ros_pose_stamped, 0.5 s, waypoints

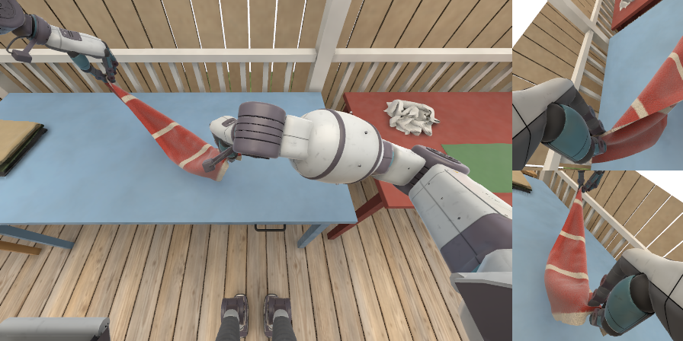R 473 82 1052, 9 5 -99, 87 49 11, 0, tips 18 45 153, 30 64 155, 5 65 155. L 753 505 1117, 24 15 -96, -55 83 -1, 0, tips 21 -47 153, 30 -62 155, 6 -61 154. Base. Head 0 58. Camera 134 0 1504, 53 0 -85, 0 -100 0
right_pose: {position: {x: 0.4733, y: 0.0825, z: 1.0523}, orientation: {x: 0.503, y: 0.863, z: 0.046, w: 0.026}}
right_gripper: {position: 0.0000}
right_thumb: {thumb_x: 0.0184, thumb_y: 0.0449, thumb_z: 0.1533}
right_index: {index_x: 0.0296, index_y: 0.0639, index_z: 0.1549}
right_middle: {middle_x: 0.0046, middle_y: 0.0646, middle_z: 0.1550}
left_pose: {position: {x: 0.7534, y: 0.5054, z: 1.1170}, orientation: {x: -0.286, y: 0.947, z: 0.037, w: 0.139}}
left_gripper: {position: 0.0000}
left_thumb: {thumb_x: 0.0205, thumb_y: -0.0465, thumb_z: 0.1534}
left_index: {index_x: 0.0297, index_y: -0.0622, index_z: 0.1548}
left_middle: {middle_x: 0.0064, middle_y: -0.0613, middle_z: 0.1540}
base: {forward: 0.0000, left: 0.0000, turn_left: 0.000}
head: {pan: 0.001, tilt: 1.012}

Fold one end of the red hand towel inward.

right_pose: {position: {x: 0.4509, y: 0.0890, z: 1.0941}, orientation: {x: 0.463, y: 0.885, z: 0.040, w: 0.019}}
right_thumb: {thumb_x: 0.0256, thumb_y: 0.0821, thumb_z: 0.1364}
right_index: {index_x: 0.0280, index_y: 0.0395, index_z: 0.1428}
right_middle: {middle_x: 0.0067, middle_y: 0.0509, middle_z: 0.1478}
left_pose: {position: {x: 0.7133, y: 0.5648, z: 1.1340}, orientation: {x: -0.322, y: 0.938, z: 0.043, w: 0.124}}
left_thumb: {thumb_x: 0.0265, thumb_y: -0.0833, thumb_z: 0.1363}
left_index: {index_x: 0.0283, index_y: -0.0362, index_z: 0.1421}
left_middle: {middle_x: 0.0067, middle_y: -0.0504, middle_z: 0.1476}
base: {forward: 0.0001, left: -0.0001, turn_left: 0.000}
head: {pan: 0.002, tilt: 1.012}
